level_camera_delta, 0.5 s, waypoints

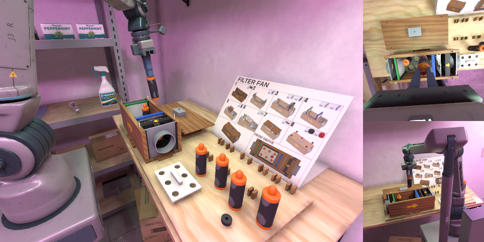R -133 109 696, 10 99 5, 49 0 -87, 15. Base. Camera 416, -2 42 91, 100 4 0

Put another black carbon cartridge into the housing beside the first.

R458525533501500498485 B500500500
